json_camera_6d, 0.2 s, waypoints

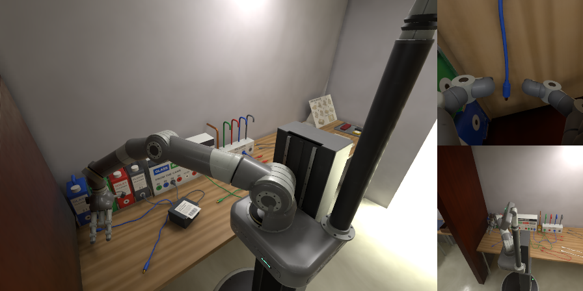R -547 370 965, -5 91 41, 28 40 -87, 34, tips 0 -32 156, 30 124 157, 0 26 160, -30 124 157. Base. Camera 841, -1 -88 -48
{"arm": {"position": [-0.547, 0.370, 0.965], "rotation": [0.960, -0.073, 0.272, 0.278, 0.403, -0.872], "gripper": 0.034, "thumb": [0.000, -0.032, 0.156], "index": [0.030, 0.124, 0.157], "middle": [0.000, 0.026, 0.160], "ring": [-0.030, 0.124, 0.157]}, "base": [0.000, 0.000, 0.000]}

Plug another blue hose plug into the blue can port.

{"arm": {"position": [-0.547, 0.370, 0.965], "rotation": [0.961, -0.070, 0.268, 0.273, 0.405, -0.873], "gripper": 0.031, "thumb": [0.000, -0.031, 0.159], "index": [0.030, 0.123, 0.158], "middle": [0.000, 0.023, 0.159], "ring": [-0.030, 0.124, 0.157]}, "base": [0.000, 0.000, 0.000]}
